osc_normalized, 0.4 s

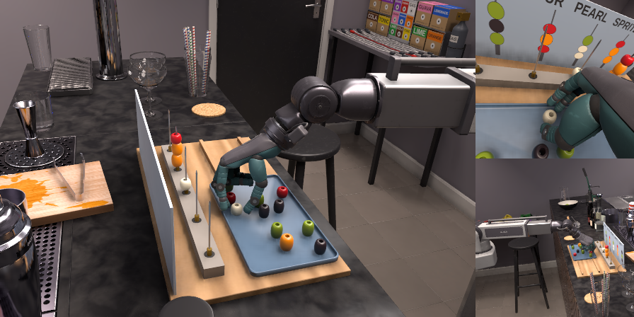R 722 -312 35, 22 21 -95, 70 -72 0, 27, tips 15 27 122, 24 69 123, 6 68 123, -8 31 78, -18 32 70. Base. Camera 1088 220 471, -50 -73 -47, -84 55 4

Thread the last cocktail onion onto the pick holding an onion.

[0.001, 0.004, 0.000, 0.000, 0.000, 0.000, 0.68, 0.000, 0.046, 0.000, 0.000, -0.030, 0.000, 0.000, -0.046, 0.000, 0.000, 0.000, 0.000, 0.000, 0.000, 0.000, 0.000, 0.000, 0.000]
